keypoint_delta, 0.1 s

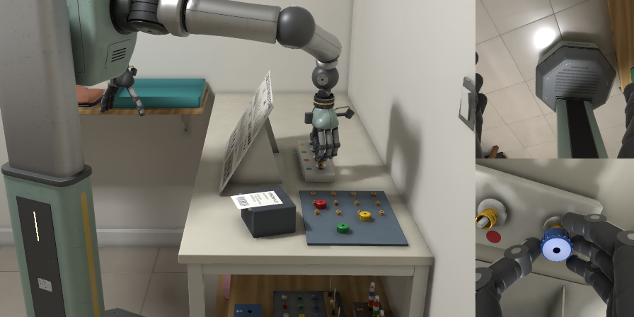R 244 643 1649, 0 100 0, 35 0 -94, 25, tips 0 -20 144, 23 15 146, 0 22 147, -23 17 146. L -408 609 2006, 0 100 0, 90 0 -44, 126, tips 0 76 145, 23 -74 147, 0 -74 147, -23 -74 147. Base. Camera 721, 0 37 93, 100 1 0

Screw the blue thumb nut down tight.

R500500499521500488480500513t500508498i500500500m500493499r500500500 L500500500 B500500500
